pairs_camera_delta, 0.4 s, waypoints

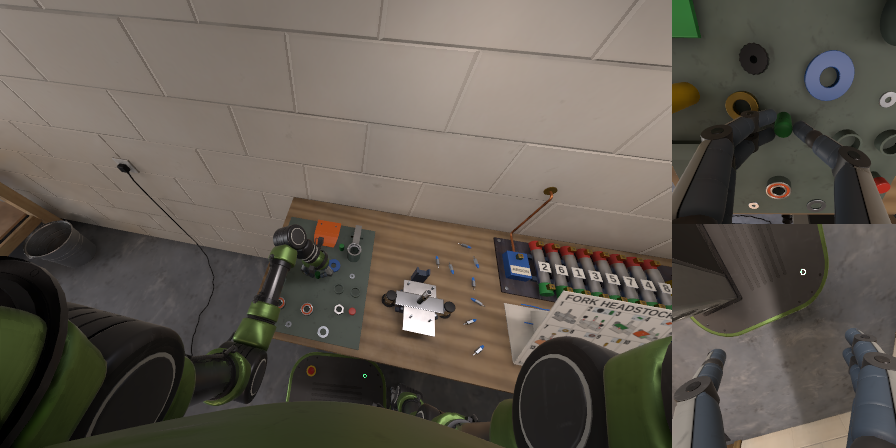R 206 710 957, 3 47 88, 37 -83 42, 126, tips 0 -75 146, 12 74 147, -12 74 147. L -66 178 916, 0 53 84, 96 24 -16, 18, tips 0 18 145, 12 -16 147, -12 -17 147. Base. Camera 1726, 0 -54 -84

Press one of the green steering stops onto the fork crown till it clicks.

R: position x=+0 y=+0 z=+0 rotation rx=+0.0 ry=-0.1 rz=+0.1 thumb thumb_x=+0 thumb_y=+0 thumb_z=+0 | L: rotation rx=+0.2 ry=-0.2 rz=+0.2 grip=-18 thumb thumb_x=+0 thumb_y=-2 thumb_z=+0 index index_x=+0 index_y=+8 index_z=+0 middle middle_x=+0 middle_y=+2 middle_z=+0
